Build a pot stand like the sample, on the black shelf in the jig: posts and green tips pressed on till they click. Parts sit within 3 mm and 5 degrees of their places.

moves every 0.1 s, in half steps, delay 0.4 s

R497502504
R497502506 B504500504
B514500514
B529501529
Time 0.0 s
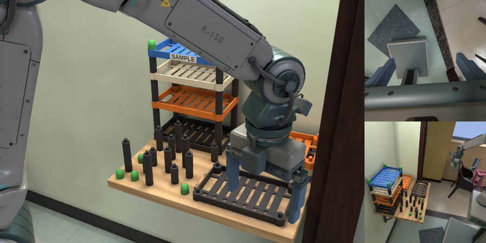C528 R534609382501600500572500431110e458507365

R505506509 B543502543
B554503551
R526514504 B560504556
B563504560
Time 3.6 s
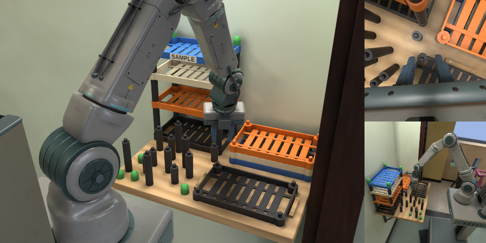C528 R527653505500595532600500502035e505529447

R501502504
hold
hold
hold
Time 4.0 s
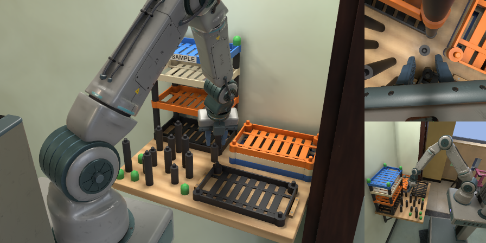C528 R525657510499594534600500505035e508533450

R503504507
R505506507
hold
hold
R501502504
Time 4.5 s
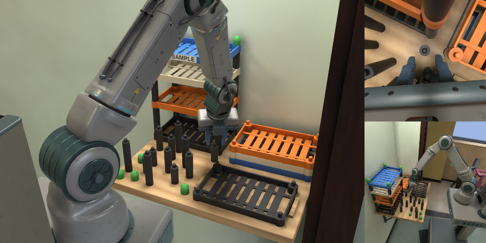C528 R525657510499594534600500505035e508533450

hold
R501508506
R500520512
R499536518
R500550524
R500554524
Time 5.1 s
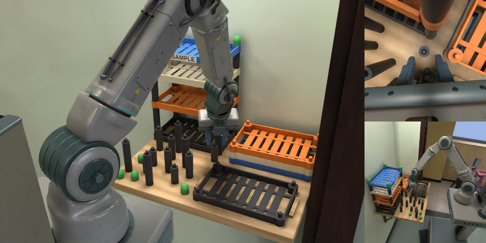C528 R525658511499594534600500505035e508533451

R501546520
R500534514
R501520508
R503510507
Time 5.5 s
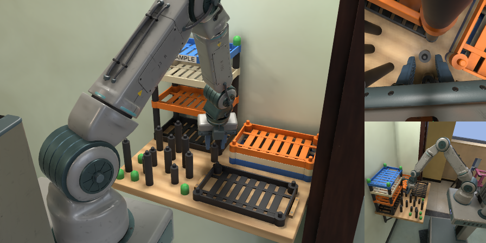C528 R525664513498594534600500505035e510538455

hold
hold
R500502502500502500465
hold
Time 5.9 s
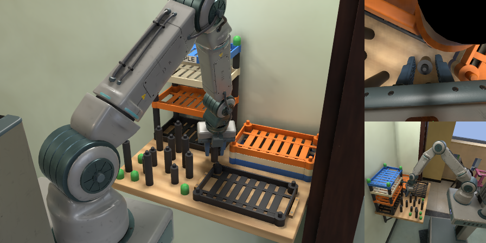C528 R525671516498594534600500505035e512544458

R501504504
hold
hold
R502492502
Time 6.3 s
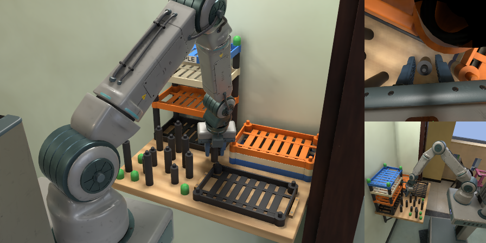C528 R525671516499594534600500505024e512544458

R502476502
R504452503500506502500
R503432505500512502500
R499420504500522500500
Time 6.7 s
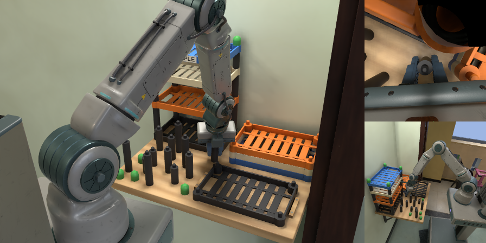C528 R525671516499594534600500504022e512544459

R495418505500530500500
R480424509500536500500
R466434513500536500500
R447450516498536500500
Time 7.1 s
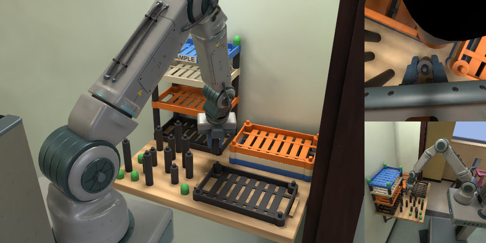C528 R525661516500594534600500500022e507537456

R436464518498536500500
R428478521500538500500
R426488521500538500500
R424498520498538500500
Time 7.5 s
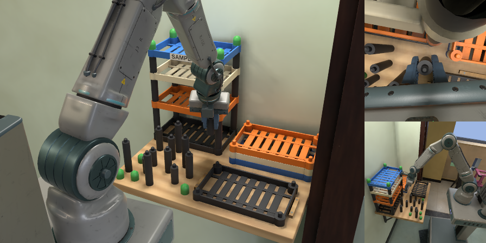C528 R520645517508594534597500476022e490525455

R424508520498536500500
R426516521500536500500
R428524519500536500500
R430534519500536498500
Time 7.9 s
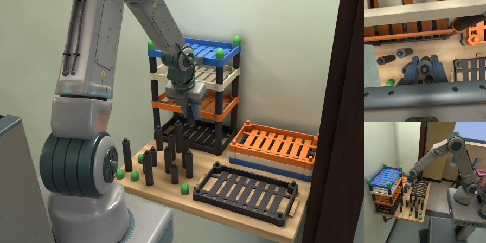C528 R505639520517594530587500451022e467521458

R432544518500536498500
R443556515500536498500
R453564515500536500500
R466574511500532500500
